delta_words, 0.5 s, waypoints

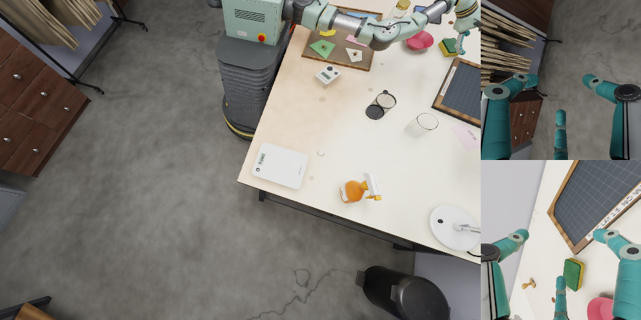R 965 709 788, 72 65 -26, -56 76 34, 104, tips 0 -60 147, 52 30 147, -52 30 147. L -395 736 1525, -60 61 52, 80 40 45, 73, tips 0 45 146, 39 -22 146, -39 -22 146. Base. Camera 1625, -7 94 34, 100 8 0

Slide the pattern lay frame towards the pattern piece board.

R right 35 down 55 near 85 tipnear 5 cw 10 tipleft 2 open 1t500500500i500500500m500500500 L near 1 tipaway 0 open 1t500499500i500500500m500500500 B500500500
